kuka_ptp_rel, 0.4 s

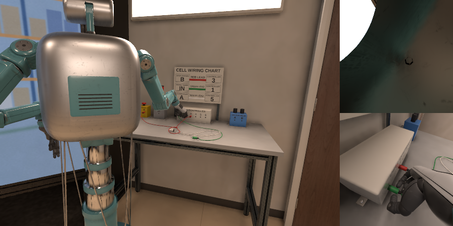R joints 25 26 30 69 -15 -81 105, 423 -661 889, 48 -10 -87, -62 -74 -26, 12, tips 17 27 106, 17 66 108, 6 43 71. L joints -33 33 -20 140 17 -91 37, 94 195 843, -63 -8 -77, -78 6 63, 96, tips 15 12 123, 21 -106 124, 4 -106 125. Torso joints 394. Base. Camera -901 23 1228, 90 -40 -20, -40 -92 3

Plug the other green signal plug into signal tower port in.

R: PTP_REL {A1 -10.92, A2 -1.58, A3 5.65, A4 20.41, A5 5.44, A6 -8.19, A7 -7.36}
R: GRIP(12.2)
R: SET_middle({middle_x 0.0, middle_y 0.1, middle_z 1.0})
L: PTP_REL {A1 -0.07, A2 0.01, A3 -0.02, A4 0.08, A5 -0.08, A6 0.00, A7 0.03}
